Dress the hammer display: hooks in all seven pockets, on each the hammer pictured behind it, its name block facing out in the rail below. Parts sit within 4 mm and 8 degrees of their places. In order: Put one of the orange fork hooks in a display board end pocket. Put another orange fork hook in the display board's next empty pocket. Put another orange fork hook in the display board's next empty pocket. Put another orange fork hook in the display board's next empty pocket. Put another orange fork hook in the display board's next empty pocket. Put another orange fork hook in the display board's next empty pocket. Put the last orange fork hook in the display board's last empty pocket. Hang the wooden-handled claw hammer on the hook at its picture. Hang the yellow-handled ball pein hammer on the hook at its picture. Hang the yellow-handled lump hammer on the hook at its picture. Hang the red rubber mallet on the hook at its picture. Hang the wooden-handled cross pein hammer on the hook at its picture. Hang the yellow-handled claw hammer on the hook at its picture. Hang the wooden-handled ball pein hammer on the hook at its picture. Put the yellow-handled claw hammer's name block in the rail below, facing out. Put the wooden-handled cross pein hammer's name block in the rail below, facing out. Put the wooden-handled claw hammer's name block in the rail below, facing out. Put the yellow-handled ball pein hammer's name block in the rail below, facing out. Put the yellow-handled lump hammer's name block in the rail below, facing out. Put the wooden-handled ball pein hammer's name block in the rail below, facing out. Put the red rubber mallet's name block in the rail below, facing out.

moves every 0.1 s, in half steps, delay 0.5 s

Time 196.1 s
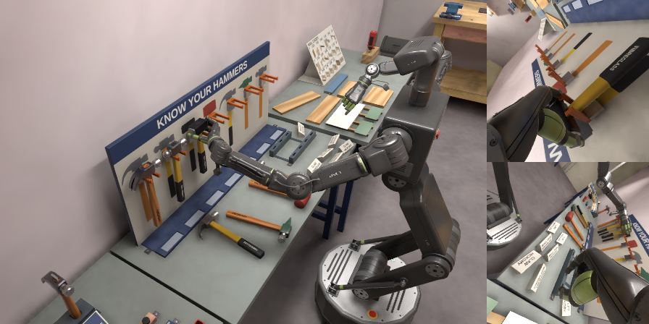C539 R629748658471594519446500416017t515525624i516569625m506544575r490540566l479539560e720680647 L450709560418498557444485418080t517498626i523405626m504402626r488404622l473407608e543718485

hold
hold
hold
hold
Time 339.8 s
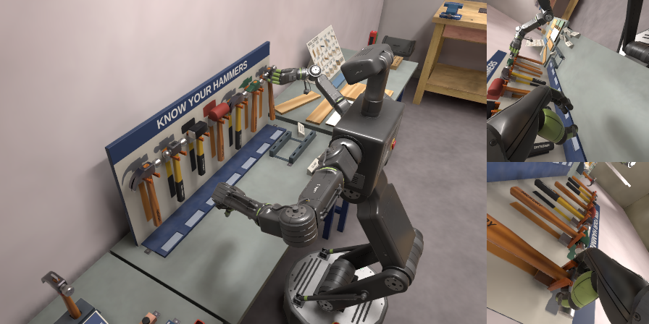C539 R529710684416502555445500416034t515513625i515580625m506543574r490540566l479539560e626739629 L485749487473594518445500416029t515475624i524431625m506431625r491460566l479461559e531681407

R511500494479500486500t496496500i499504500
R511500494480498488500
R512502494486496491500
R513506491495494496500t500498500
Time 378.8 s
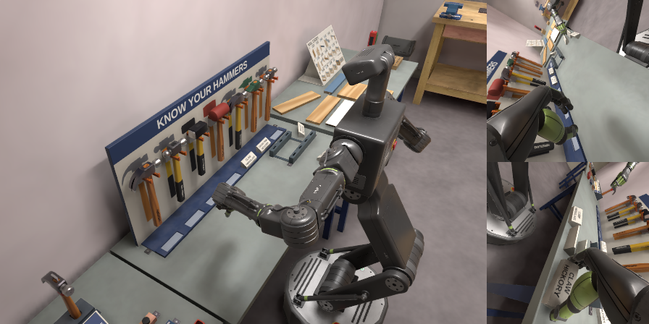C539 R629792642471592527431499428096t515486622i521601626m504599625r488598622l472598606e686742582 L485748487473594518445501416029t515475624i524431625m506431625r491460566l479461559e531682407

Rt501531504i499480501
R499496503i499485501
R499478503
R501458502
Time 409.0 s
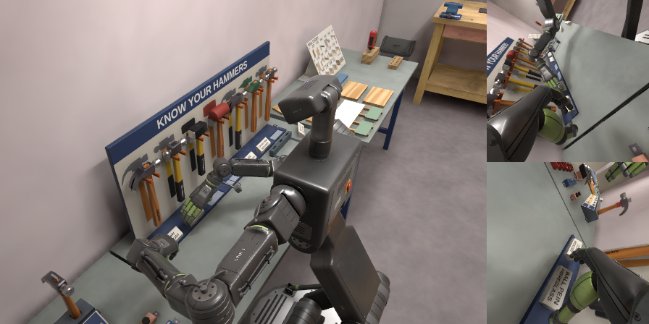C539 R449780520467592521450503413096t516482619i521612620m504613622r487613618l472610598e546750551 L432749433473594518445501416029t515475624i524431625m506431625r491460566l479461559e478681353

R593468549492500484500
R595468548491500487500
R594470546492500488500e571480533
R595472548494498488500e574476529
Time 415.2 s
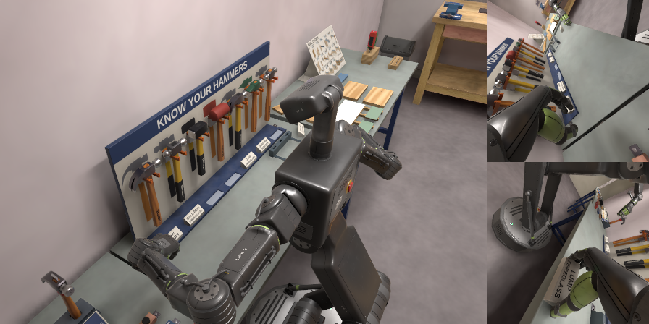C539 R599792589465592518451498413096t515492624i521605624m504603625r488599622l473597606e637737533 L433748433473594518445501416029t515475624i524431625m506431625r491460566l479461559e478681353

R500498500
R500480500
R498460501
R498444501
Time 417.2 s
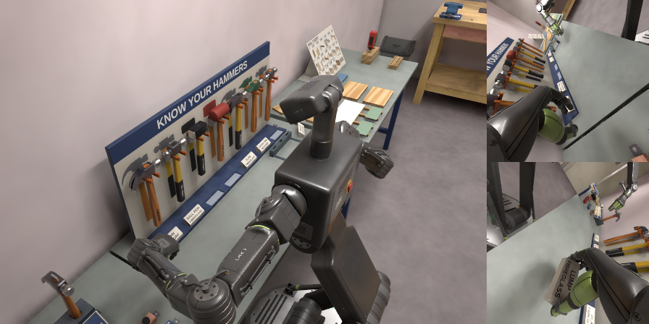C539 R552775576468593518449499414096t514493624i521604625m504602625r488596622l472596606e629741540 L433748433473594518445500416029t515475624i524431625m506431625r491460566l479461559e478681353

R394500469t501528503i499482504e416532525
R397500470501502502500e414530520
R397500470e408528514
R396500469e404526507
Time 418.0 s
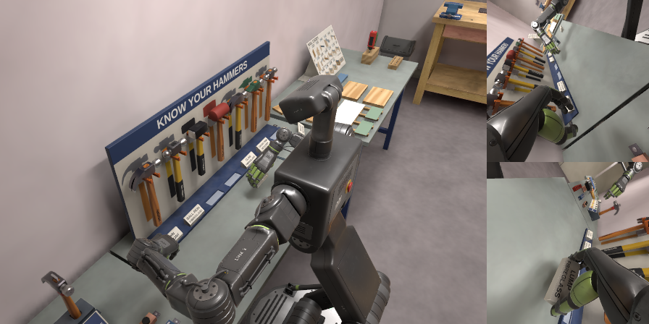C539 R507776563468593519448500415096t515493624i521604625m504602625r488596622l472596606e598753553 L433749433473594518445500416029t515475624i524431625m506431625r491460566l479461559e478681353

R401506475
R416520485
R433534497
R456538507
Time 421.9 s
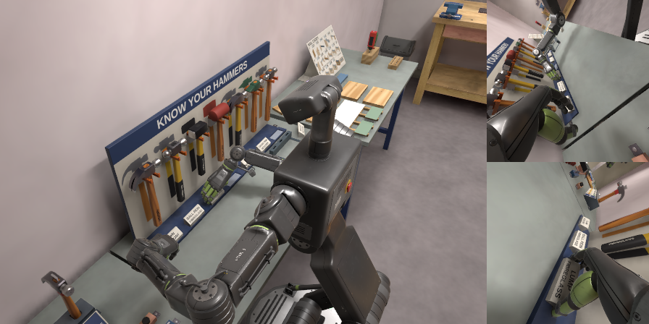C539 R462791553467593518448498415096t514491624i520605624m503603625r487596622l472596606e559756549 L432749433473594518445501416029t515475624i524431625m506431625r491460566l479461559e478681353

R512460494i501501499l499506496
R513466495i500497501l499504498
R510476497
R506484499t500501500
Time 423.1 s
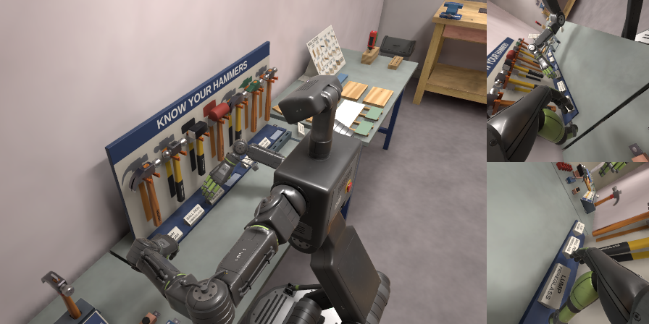C539 R465781551467593518448498415096t515481619i521612620m504613621r487614618l472611598e561756550 L432749433473594518445501416029t515475624i524431625m506431625r491460566l479461559e478681353

R541500517500534500500
R550502523500544500500
R559504530500552500500e561522461
R565504534500558500500e562522450
R568504535500560500500e557520445
R570504536502560499500e551518442
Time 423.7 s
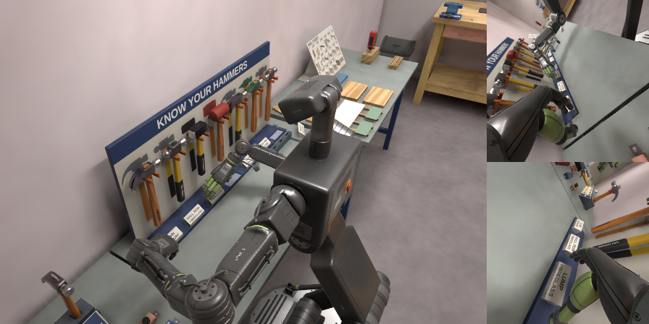C539 R468781553470593522439499421096t515481619i521612620m504613621r487614618l472611598e567758549 L432749433473594518445501416029t515475624i524431625m506431625r491460566l479461559e478681353

R571504537502560499500
R571504537502560499500
R572504539502560499500e539502462
R573502541502560499500e536500470
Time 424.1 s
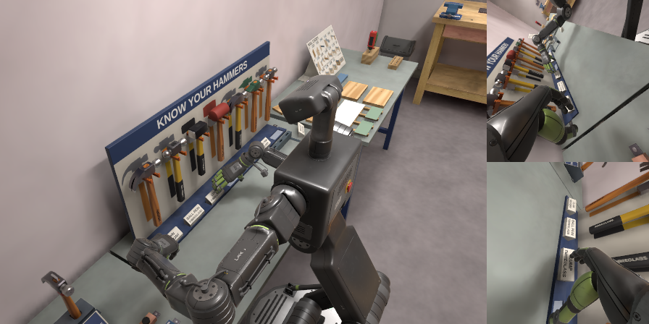C539 R482782560481593532412498452096t515481619i521612620m504613621r487614618l472611598e580763539 L432748433473594518445501416029t515475624i524431625m506431625r491460566l479461559e478681353

R572500544502560499500e533496481
R574500543499560498500e524498481
R577500544499560498500e521496489
R577498544500560500500e512500485
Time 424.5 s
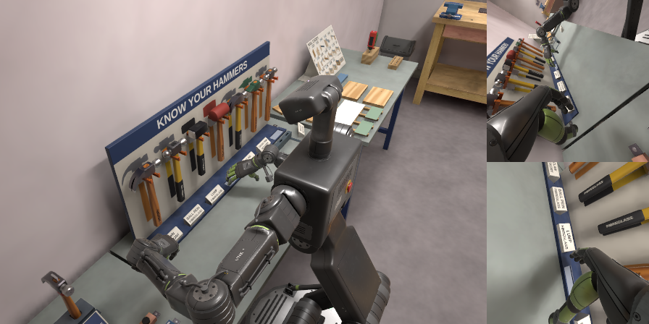C539 R497783568497593537400499495096t515481619i521612620m504613621r487614618l472611598e589765528 L432749432473594518445501416029t515475624i524431625m506431625r491460566l479461559e478682353

R579496547502560499500e511498494
R579496549499560498500e506498503
R580494551499560498500e496500502
R584492553502560499500e482506491
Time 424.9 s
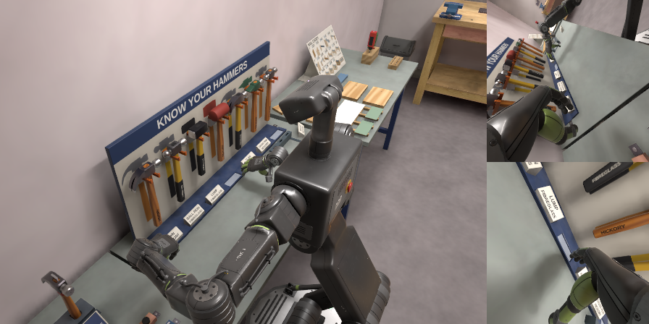C539 R514783578514593535408499540096t515481619i521612620m504613621r487614618l472611598e595764524 L433748433473594518445501416029t515475624i524431625m506431625r491460566l479461559e478681353

R586490552502560499500e468510487
R588488553499560498500e466508500
R589486555499560498500
R593486558499560498500
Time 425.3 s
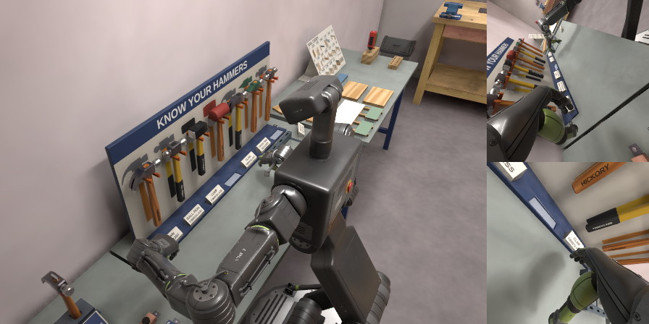C539 R532783587528593525435499576096t515481619i521612620m504613621r487614618l472611598e597764523 L433748432473594519445501416029t515475624i524431625m506431625r491460566l479461559e478681353

R597484560499560498500
R599482561499560498500
R603480564499560498500
R604480565499558498500e493482569
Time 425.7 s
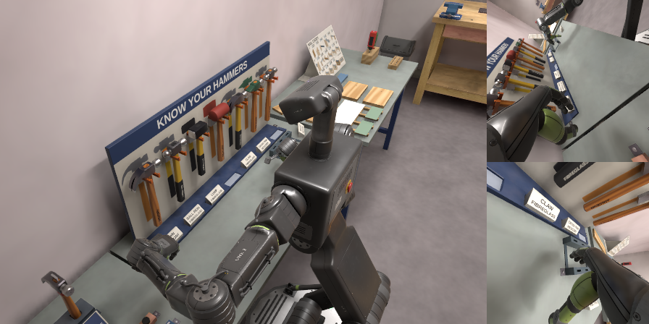C539 R551780598537592510475499597096t515481619i521612620m504613621r487614618l472611598e591765523 L433748432473594519445501416029t515475624i524431625m506431625r491460566l479461559e478681353

R603480564502556499500e499476572
R596484558502550499500
R579498547499540498500
R557512536499530498500
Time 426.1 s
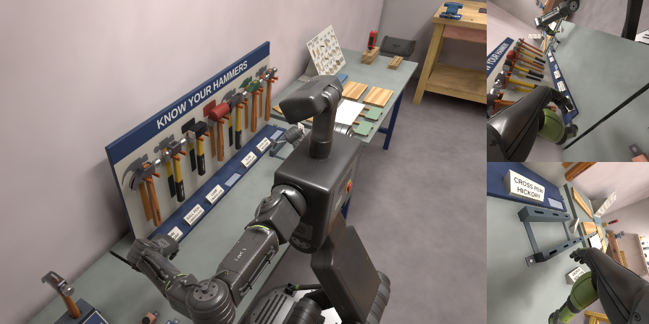C539 R572777610538592492521500598096t515481619i521612620m504613621r487614618l472611598e585764534 L433748433473594518445501416029t515475624i524431625m506431625r491460566l479461559e478681353

R533528521502518499500
R514538509502506499500
R503534501
R500520500
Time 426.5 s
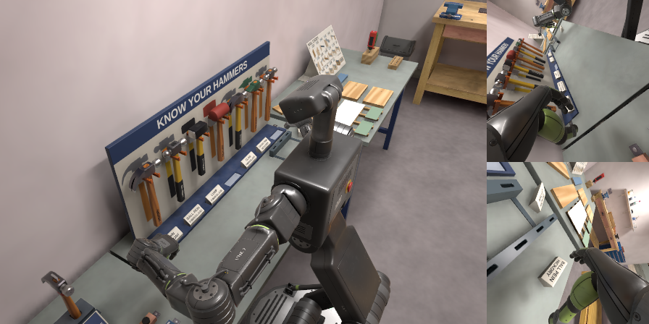C539 R593773623532592478558500582096t515481619i521612620m504613621r487614618l472611598e585759548 L433748433473594518445501416029t515475624i524431625m506431625r491460566l479461559e478681353

R500510500
R500506500
hold
hold
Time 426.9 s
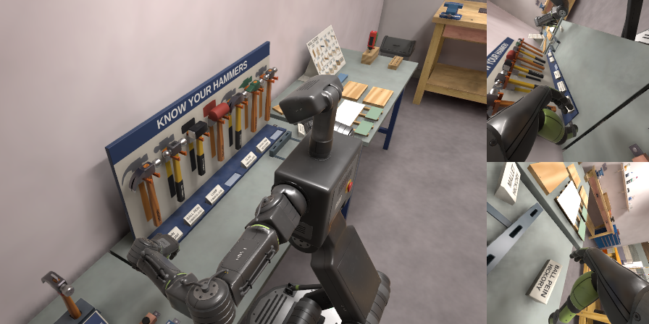C539 R599780626529592474567500574096t515481619i521612620m504613621r487614618l472611598e585758549 L433748433473594518445501416029t515475624i524431625m506431625r491460566l479461559e478681353

hold
hold
hold
R499500498
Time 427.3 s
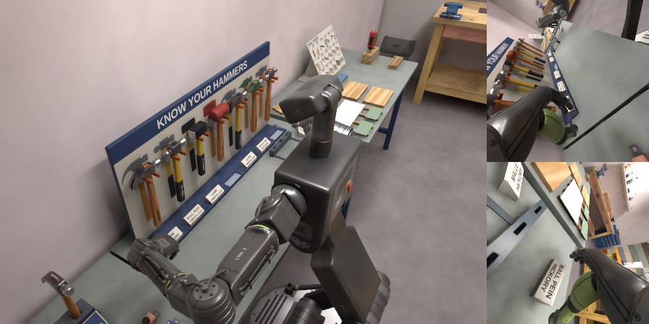C539 R599782626530592474566500575096t515481619i521612620m504613621r487614618l472611598e584758548 L433748433473594518445501416029t515475624i524431625m506431625r491460566l479461559e478681353

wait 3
R500512500500502500500
R500526500
R500532500
R500530500
R500530500
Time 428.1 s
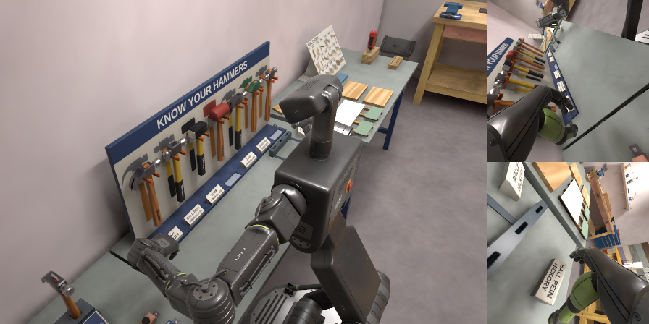C539 R599782626530592474566500575096t515481619i521612620m504613621r487614618l472611598e584759548 L433748433473594518445501416029t515475624i524431625m506431625r491460566l479461559e478681353

R502528499
R502516499
hold
hold
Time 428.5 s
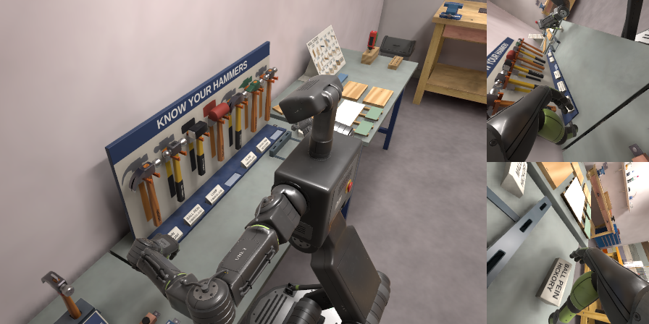C539 R598788626529592474567500574096t515481619i521612620m504613621r487614618l472611598e584759547 L433748433473594518445501416029t515475624i524431625m506431625r491460566l479461559e478681353

Rt500504503i500496503m500495504r500494503l500494504
Rt500511505i500490505m500489504r500488504l501490507
Rt500512504i500488504m500488503r500488503l501490506
Rt500513503i500488503m500488501r500491501l501492504
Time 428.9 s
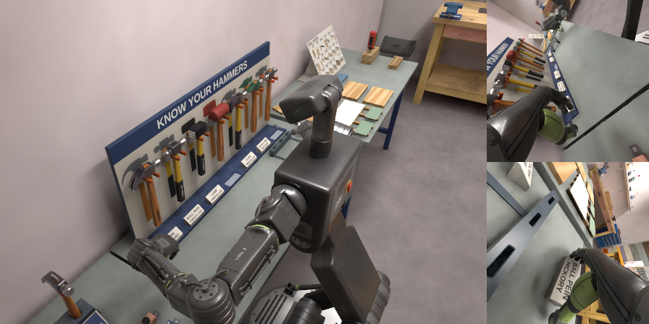C539 R598793626529592474567500574096t515481619i521612620m504613621r487614618l472611598e583760546 L433748433473594518445501416029t515475624i524431625m506431625r491460566l479461559e478681353

Rt500503501i500499500m500502500r500498500l500499501
Rt500507502i500500501m500503500r500501500
Rt500510503i500497502m500499501r500499500l499500500
Rt500511503i500493503l500499501
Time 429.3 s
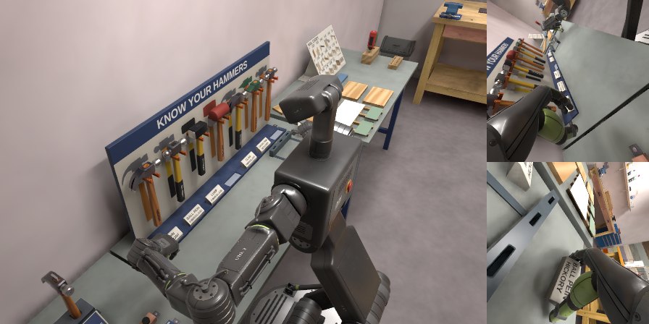C539 R598793626529592474567499574096t515489623i521604624m504603625r487603621l472602604e583760546 L433748433473594518445501416029t515475624i524431625m506431625r491460566l479461559e478681353

Rt501512503i500488504m500495501r500497500l500498501
Rt501515503
hold
R500498500t501516504m500496500
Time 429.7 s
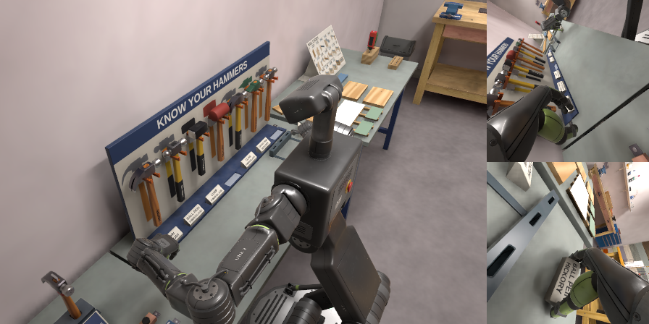C539 R598793626529592474567499574096t515491624i521607624m504604625r487601621l472600605e583760546 L433748433473594518445501416029t515475624i524431625m506431625r491460566l479461559e478681353

R500480500t501517503i499488503
R501458502
R501440502t501519503i499487503m500495500
R500434500500498500500t500519503i500486503m500494500
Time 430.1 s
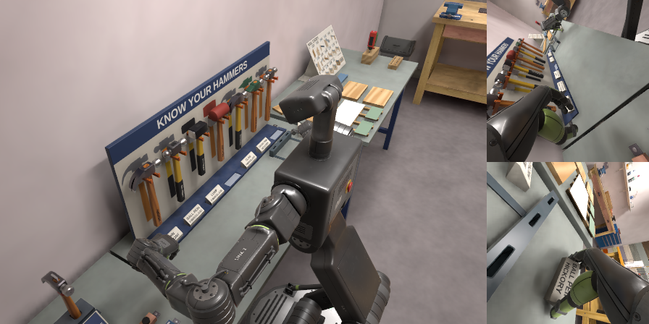C539 R598792626529592474567499574096t515491624i521605624m504603626r487598621l472598605e583760546 L433748433473594518445501416029t515475624i524431625m506431625r491460566l479461559e478681353

R496442497500488500500t500520503m500493500e515496508
R488454495501478502500t500521504i500485504e521500496
R478466491501464502500t500523504i499485504
R467472488501454502500
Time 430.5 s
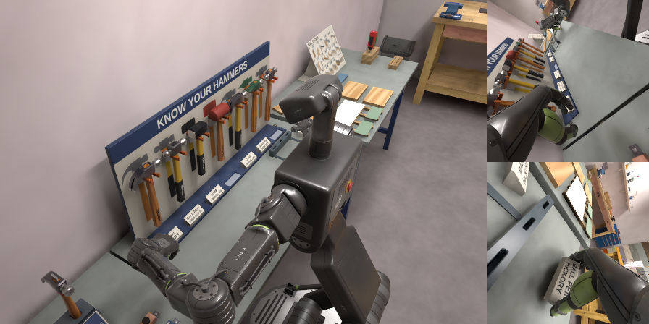C539 R598785626529592474567499574096t515492624i521605624m504603626r487598621l472598605e584759548 L433748433473594518445501416029t515475624i524431625m506431625r491460566l479461559e478681353

R455478483500446500500t501527504i499482504
R448480482501442502500
R445484481499438503500t501529504i499481504m501492501
R444488479499438503500t501529503i499480504m501490501
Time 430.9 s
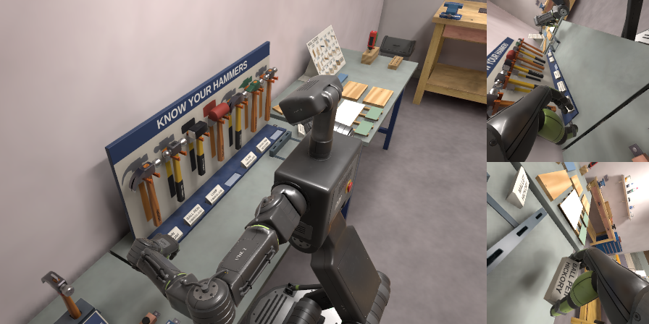C539 R596774625533592480554499584096t515491624i521606624m504603625r487598621l472598605e587759547 L433748433473594518445501416029t515475624i524431625m506431625r491460566l479461559e478681353

R446490478499440503500
R446490478501440502500
R446492478500440500500
R444494479498438501500
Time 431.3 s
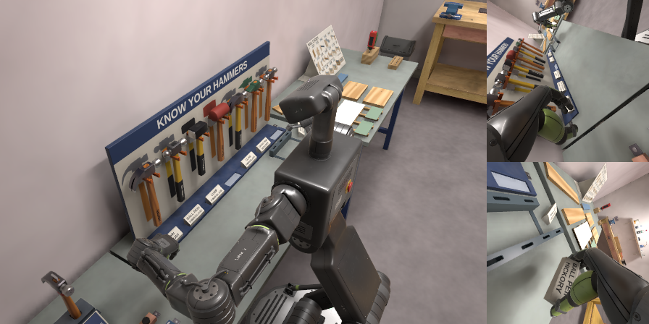C539 R585770622537593496513499599096t515492624i521605624m504603625r487598621l472598605e593761539 L433748433473594518445501416029t515475624i524431625m506431625r491460566l479461559e478681353

R444494479499440503500e543486496
R446496478499440503500e543484500
R446496478498438501500e537484506
R446496478498438501500
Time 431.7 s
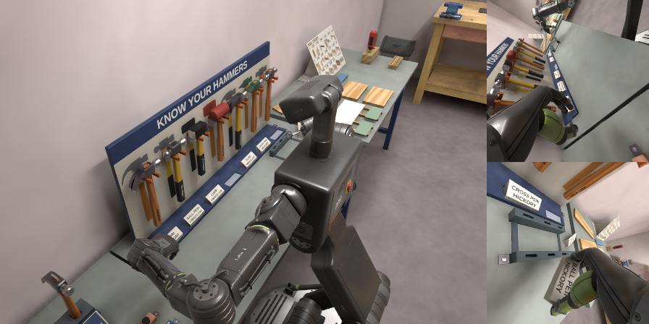C539 R573768618535593513468499595096t515493624i521605624m504603625r487598621l472598605e599761534 L433748433473594518445501416029t515475624i524431625m506431625r491460566l479461559e478681353

R446496478501440502500
R446498478501440502500
R446496478498440501500
R447496480498440501500
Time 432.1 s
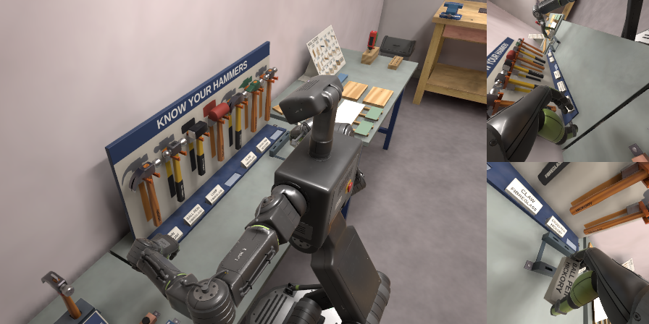C539 R560768613525593526429499570096t515493625i521605624m504603625r487598621l472598605e608758534 L433748433473594518445501416029t515475624i524431625m506431625r491460566l479461559e478682353

R447498480500440500500e507480539
R444498479500438500500
R443496478501438502500
R445496477501440502500
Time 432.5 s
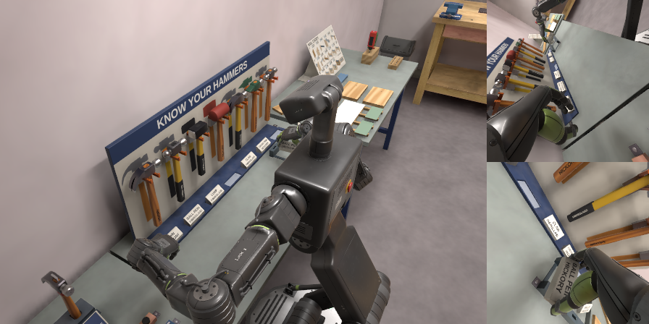C539 R548767608511593535405499531096t515493625i521605624m504603625r487598621l472598605e614753539 L433748433473594518445501416029t515475624i524431625m506431625r491460566l479461559e478681353

R445496477501440502500
R445496477500438500500e469482552
R446496478500440500500
R446496478501442502500
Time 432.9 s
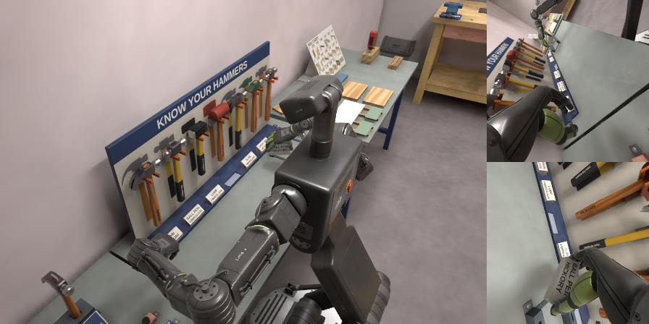C539 R535766603494593537401499485096t515493625i521605624m504603625r487598621l472598605e615748549 L433748433473594518445501416029t515475624i524431625m506431625r491460566l479461559e478681353

R449496479501446502500
R457494482501454502500
R468494487501464502500
R480496492501476502500
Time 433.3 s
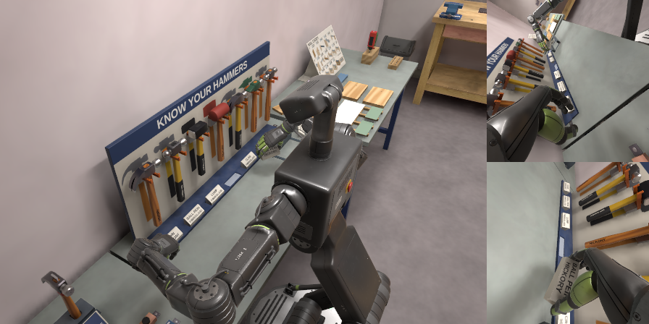C539 R522766598478593531418499443096t515493625i521605624m504603625r487598621l472598605e609744560 L433748433473594518445500416029t515475624i524431625m506431625r491460566l479461559e478681353

R491498496499488503500
hold
hold
R502498499
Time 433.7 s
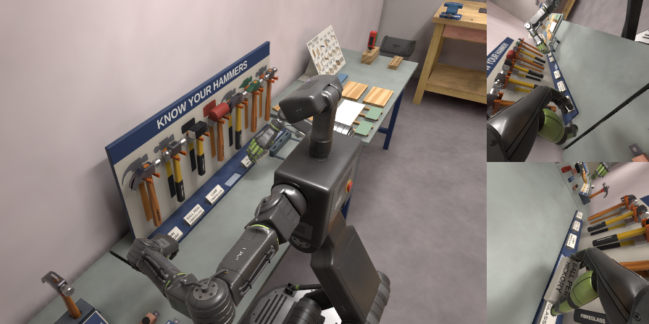C539 R512765594468592522443500418096t515493625i521605624m504603625r487598621l472598605e599741568 L432748433473594518445500416029t515475624i524431625m506431625r491460566l479461559e478681353

hold
B500495500
Rt501526503i499479504m500489501 B500486500
B500475500
B500465500
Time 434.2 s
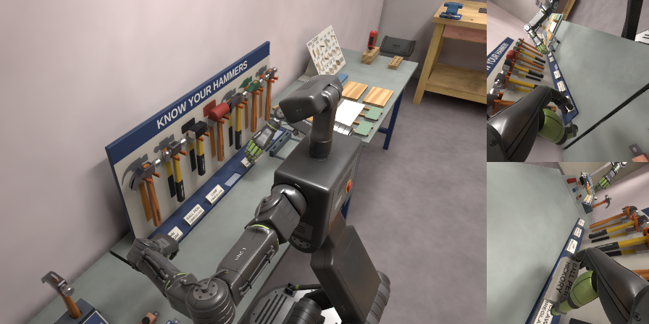C539 R511765593466592520447499415096t515493625i521605624m504603625r487598621l472598605e598740569 L433748433473594518445501416029t515475624i524431625m506431625r491460566l479461559e478681353

B500456500
B500450500
B500444500
B500440500
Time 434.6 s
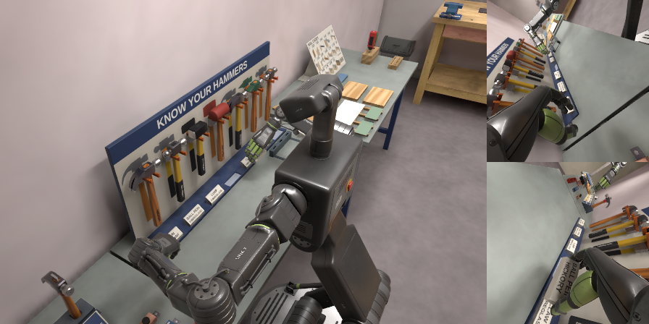C539 R513764597466592520447499415096t515493624i521604625m504603626r487598621l472598605e601740574 L435749436473594519445501416029t515475624i524431625m506431625r491460566l479461559e481681358

B500436500
B500435500
B500436500
B500439499
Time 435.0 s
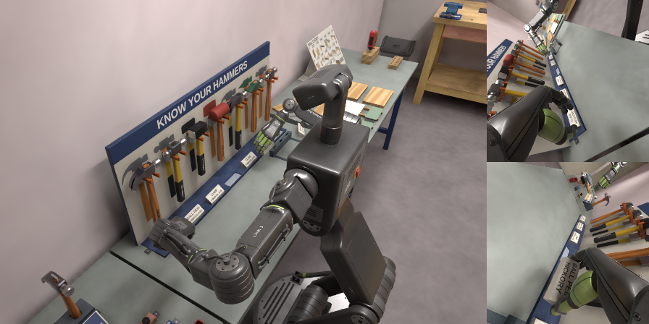C539 R525765616466592520447499415096t516493624i521604625m504602626r487598621l472598605e612740592 L447748455473594518445501416029t515475624i524431625m506431625r491460566l479461559e492681376

B500443499
B500448500
B500455500
B500462500
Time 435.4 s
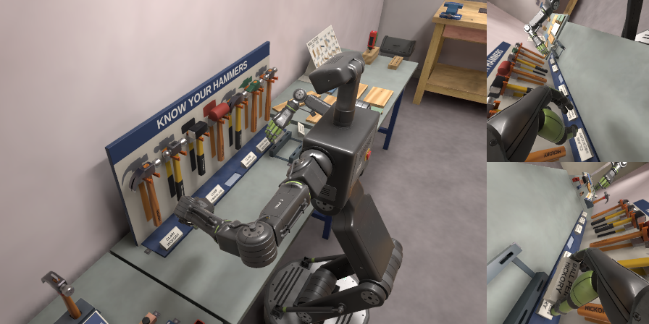C539 R540765640466592520447498415096t516493624i521604625m504602626r487598621l472598605e627740615 L462748479473594518445500416029t515475624i524431625m506431625r491460566l479461559e507681399

B500471500
B501481500
Rt499526503i499480504 B501492500
hold
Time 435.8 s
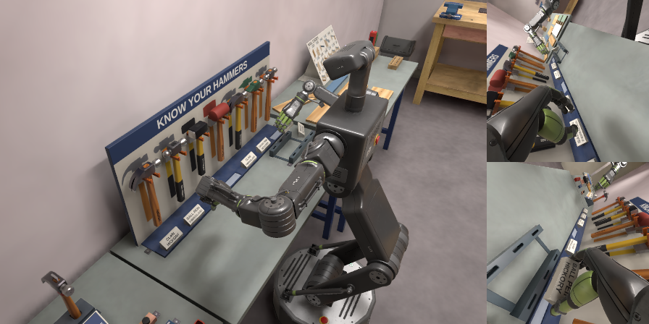C539 R553765659466592520447498415096t516493624i521604625m504602626r487598621l472598606e639740635 L474748499473594518445500416029t515475624i524431625m506431625r491460566l479461559e520681419

hold
R501496497502500499500
hold
hold
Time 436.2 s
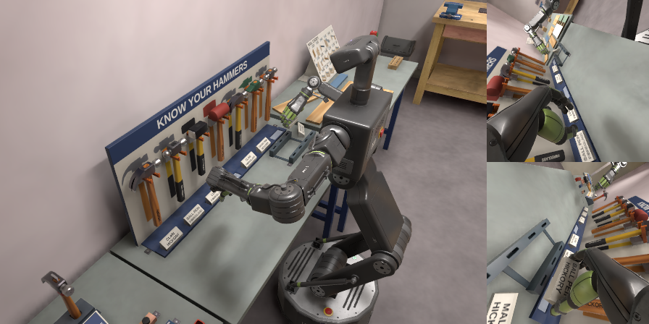C539 R558765667465592520447498415096t515493624i521604625m504602626r487598621l472598606e644740642 L479748507473594518445500416029t515475624i524431625m506431625r491460566l479461559e524681427

hold
hold
hold
R488510508
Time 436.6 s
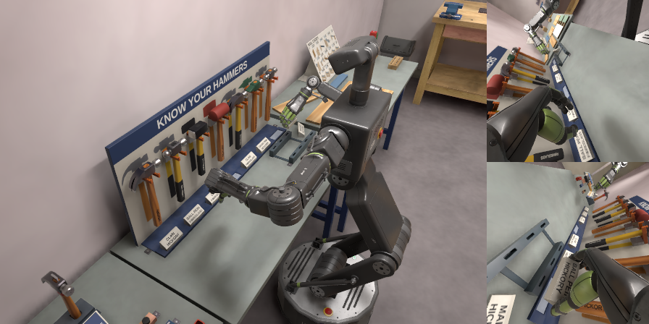C539 R557765666466592520447499415096t515493624i521604625m504603626r487598621l472598605e644740642 L478749505473594518445501416029t515475624i524431625m506431625r491460566l479461559e524681426

R476524519
R460536532
R452546538
R451554537
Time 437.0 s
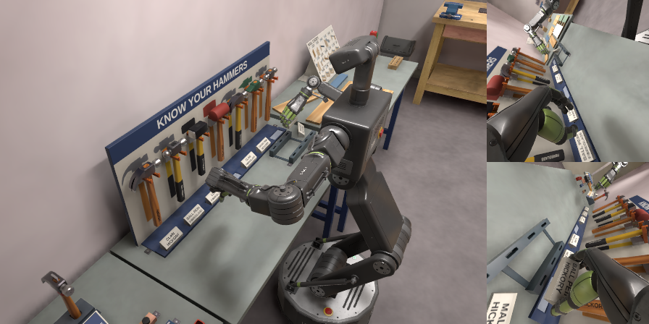C539 R557765666466592520447499415096t515493624i521604625m504603626r487598621l472598606e644740642 L479748506473594518445501416029t515475624i524431625m506431625r491460566l479461559e524681426

R457554529500500500500
R468544521
R481534515t501525503
R490522507
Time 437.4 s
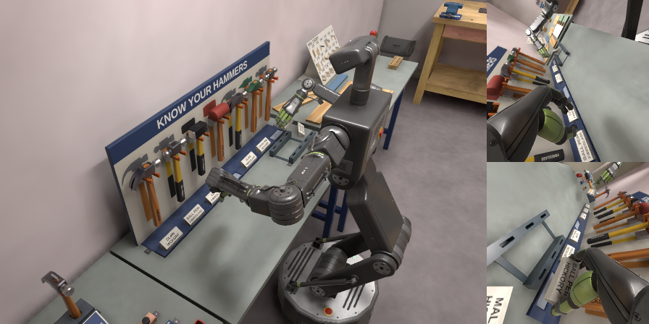C539 R549772672466592520447499415096t515493624i521604625m504603626r487598621l472598606e635741644 L479748506473594518445501416029t515475624i524431625m506431625r491460566l479461559e524681426

R496512505
hold
R500502500
hold
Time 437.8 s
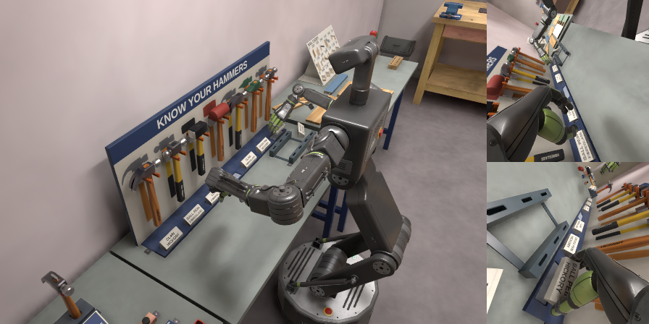C539 R541783678466592520447499415096t515493624i521604625m504603626r487598621l472598605e625742644 L478749506473594518445501416029t515475624i524431625m506431625r491460566l479461559e524681426

hold
hold
hold
hold
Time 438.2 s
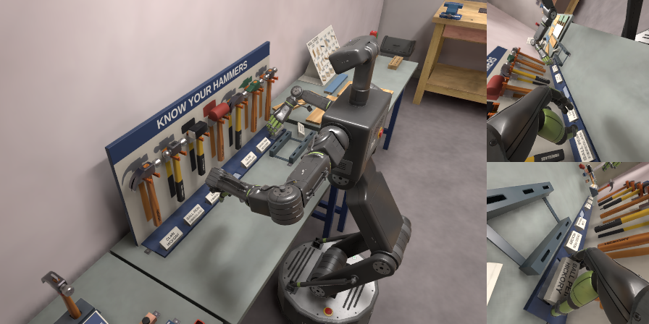C539 R540785678466592520447499415096t515492624i521604625m504602626r487598621l472598605e623743644 L478748506473594518445501416029t515475624i524431625m506431625r491460566l479461559e524681426

R504496500
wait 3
R503506496505500509500
R502514495508502516500
R503518494510502515500
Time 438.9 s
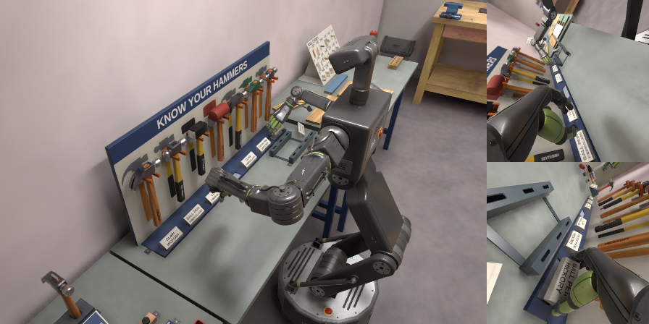C539 R541785678466592520447499415096t515492624i521604625m504602626r487598621l472598606e624743644 L478748506473594518445501416029t515475624i524431625m506431625r491460566l479461559e524681426

R504514495508500512500
R504510498
R502506499
R502502499499500498500
